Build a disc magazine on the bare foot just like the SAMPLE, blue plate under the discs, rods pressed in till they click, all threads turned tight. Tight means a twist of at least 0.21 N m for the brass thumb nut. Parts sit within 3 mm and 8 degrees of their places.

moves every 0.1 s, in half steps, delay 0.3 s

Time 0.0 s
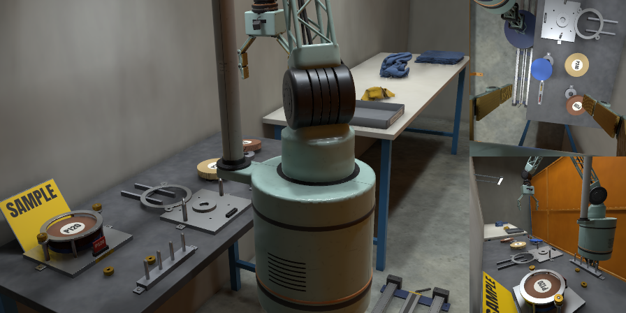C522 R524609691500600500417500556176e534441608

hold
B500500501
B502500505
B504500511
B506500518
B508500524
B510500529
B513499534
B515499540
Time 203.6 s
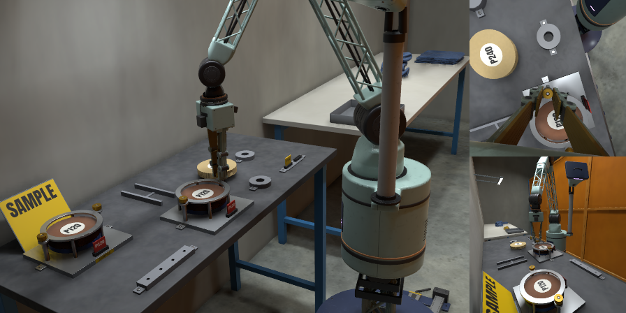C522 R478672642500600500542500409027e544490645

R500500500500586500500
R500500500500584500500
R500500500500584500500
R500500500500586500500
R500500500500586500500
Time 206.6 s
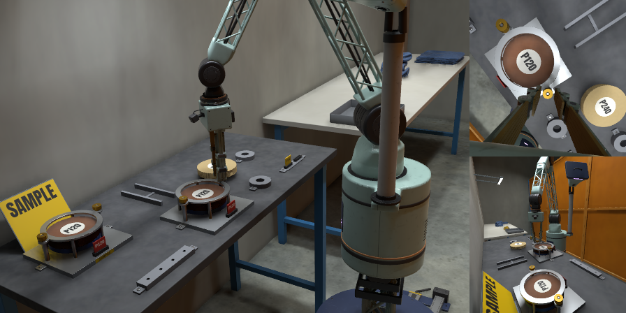C522 R478672642500600500472500596038e544490644

R500500500500416500500
R500500500500416500500
R500500500500416500500
R500500500500416500500
R500500500500416500500
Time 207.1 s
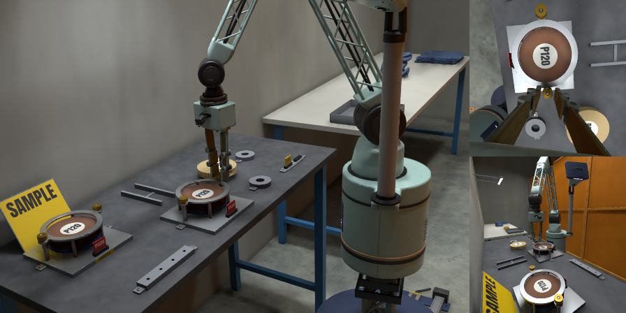C522 R478672642500600500425500566038e544490645

R500500500500416500500
R500500500500418500500
R500500500500416500500
R500500500500416500500
R500500500500416500500
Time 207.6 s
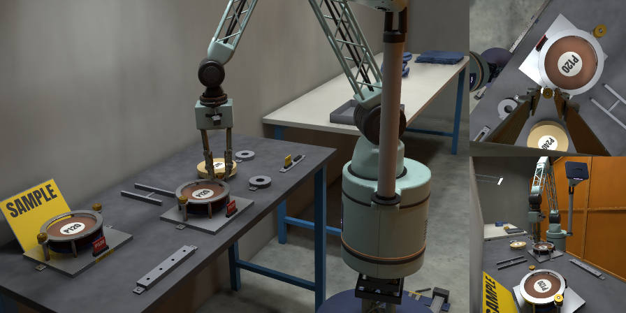C522 R478672642500600500400500496038e544490645

R500500500500418500500
R500500500500418500500
R500500500500416500500
R500500500500416500500
R500500500500416500500
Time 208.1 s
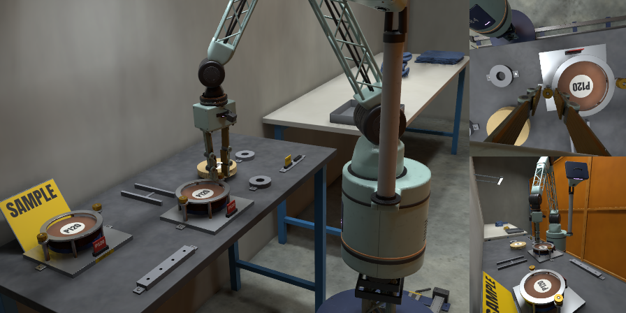C522 R478672642500600500430500429038e544490644

R500500500500416500500
R500500500500416500500
R500500500500416500500
R500500500500418500500
R500500500500416500500
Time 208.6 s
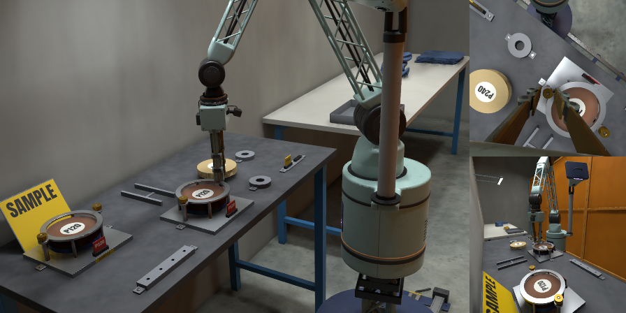C522 R478672642500600500498500400038e544490644

R500500500500416500500
R500500500500416500500
R500500500500416500500
R500500500500416500500
R500500500500418500500
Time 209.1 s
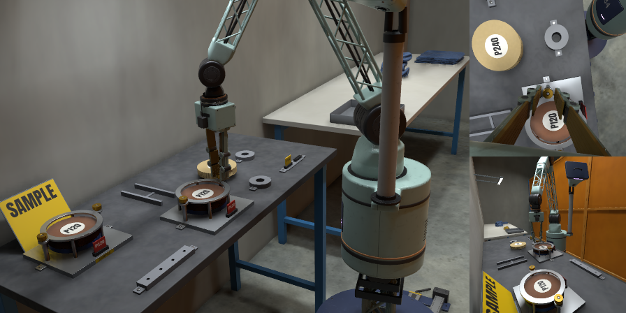C522 R478672642500600500567500426038e544490644

R500500500500416500500
R500500500500416500500
R500500500500416500500
R500500500500416500500
R500500500500416500500
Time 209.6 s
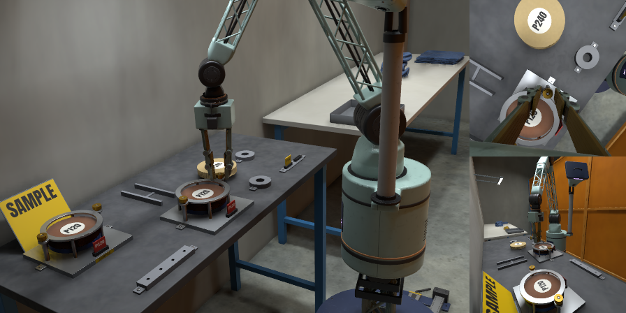C522 R478672642500600500599500484038e544490644

R500500500500422500500
R500500500500432500500
R500500500500452500500
hold
hold
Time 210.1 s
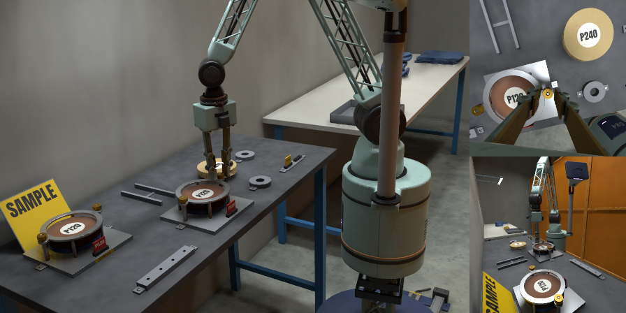C522 R478672642500600500578500562038e544490644

R500500500500500500500
hold
hold
R500500500500500500474
hold
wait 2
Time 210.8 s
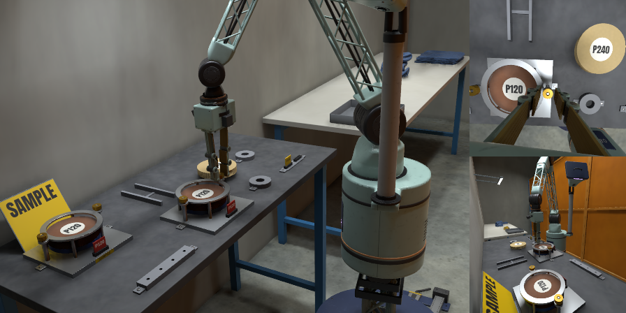C522 R478672642500600500563500578038e544490644

hold
hold
R500500500500514500500
R500500500500536500500
R500500500500558500500
R500500500500572500500
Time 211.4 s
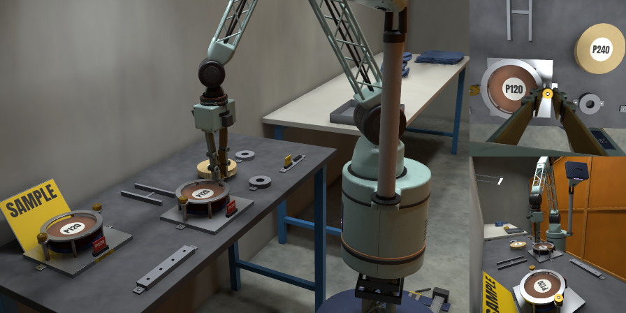C522 R478672642500600500563500578027e544490644

R500500500500582500500
R500500500500584500500
R500500500500584500500
R500500500500584500500
R500500500500584500500
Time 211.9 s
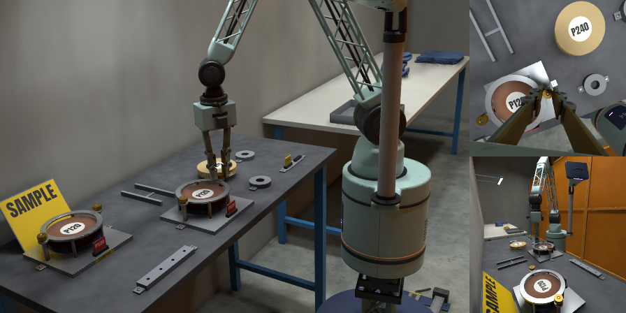C522 R478672642500600500593500536027e544490644

R500500500500584500500
R500500500500584500500
R500500500500584500500
R500500500500584500500
R500500500500584500500
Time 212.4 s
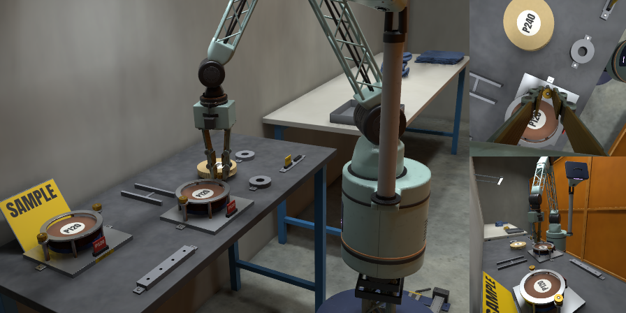C522 R478673642500600500593500462027e544490645

R500500500500584500500
R500500500500584500500
R500500500500584500500
R500500500500584500500
R500500500500584500500
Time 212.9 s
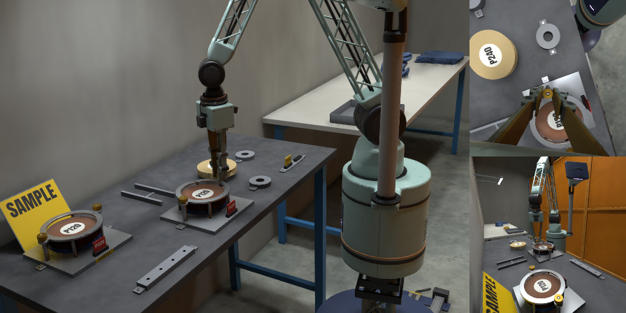C522 R478673642500600500541500409027e544490645

R500500500500584500500
R500500500500586500500
R500500500500584500500
R500500500500584500500
R500500500500584500500
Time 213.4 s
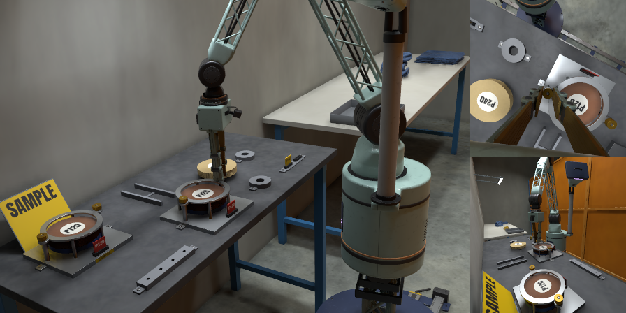C522 R478673642500600500467500406027e544490645

R500500500500584500500
R500500500500582500500
R500500500500574500500
R500500500500560500500
R500500500500536500500
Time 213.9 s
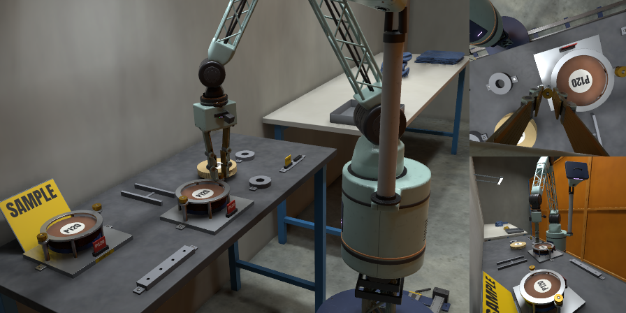C522 R478673642500600500411500453027e544490644

hold
hold
R500500500500500500510
R500500500500500500509
hold
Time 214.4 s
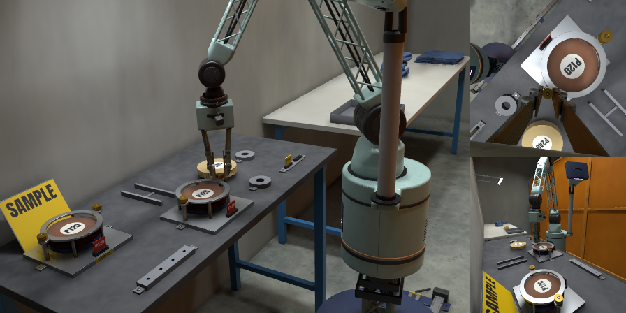C522 R478673642500600500400500494027e544490644

hold
hold
R499500512
R500500529
R500500539
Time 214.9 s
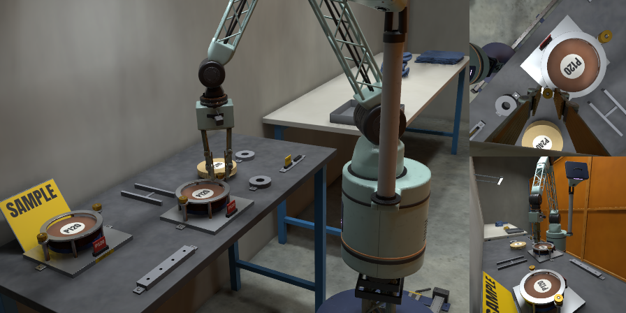C522 R478673642500600500400500494036e544490644

R498500536
R498500526
R499500512
hold
hold
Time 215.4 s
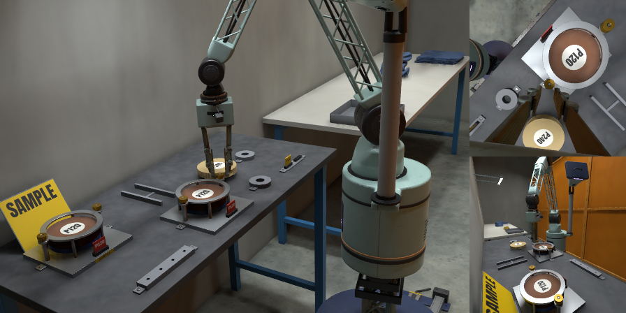C522 R478673649500600499400500494036e543490648

R500500500500500500464
hold
hold
hold
hold
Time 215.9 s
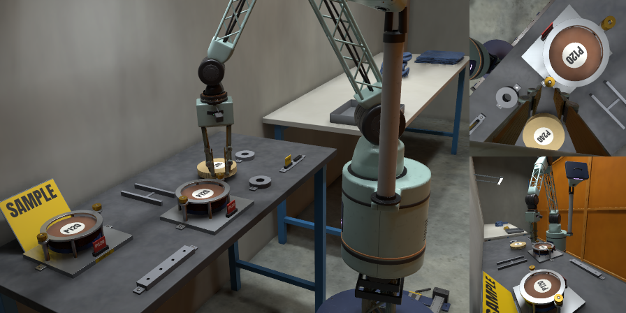C522 R478673650500600500400500494032e543490649

hold
R500500498
R500500492
R501500486
R501500486
R502500484
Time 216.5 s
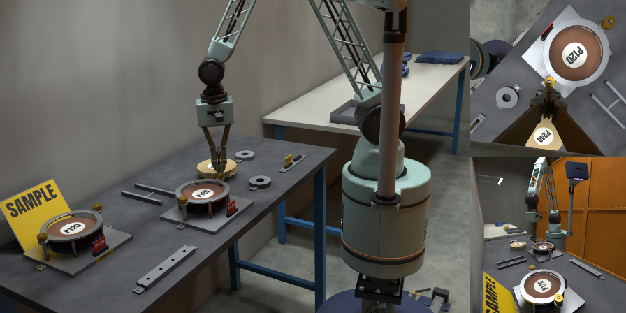C522 R478673649500600500400500494000e543490649

R502500484
R502500484
hold
hold
R504500482
